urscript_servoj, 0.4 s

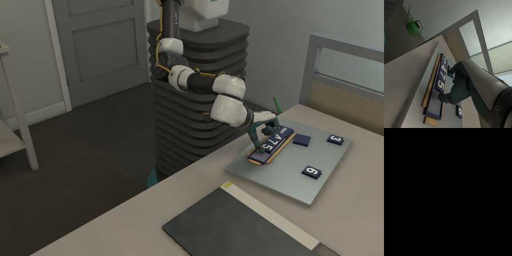R joints 27 29 77 83 -89 -103, 519 -270 799, 37 29 -88, -12 96 27, 37, tips 16 10 125, 15 82 126, 6 44 74, -10 40 66, -21 39 59. Torso joints 327. Base. Camera 1008 -1117 1419, -59 62 -52, 72 69 0
servoj([0.4653, 0.5042, 1.3426, 1.4442, -1.5599, -1.7921])
rq_move(156)
set_thumb([0.016, 0.010, 0.125])
set_index([0.015, 0.082, 0.126])
set_middle([0.006, 0.044, 0.074])
set_ring([-0.010, 0.040, 0.066])
set_little([-0.021, 0.039, 0.059])
set_torso([0.327])
set_base([0.000, 0.000, 0.0000])

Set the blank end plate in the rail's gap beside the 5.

servoj([0.4367, 0.4407, 1.5004, 1.2668, -1.4963, -1.4476])
rq_move(157)
set_thumb([0.015, 0.011, 0.125])
set_little([-0.021, 0.040, 0.059])
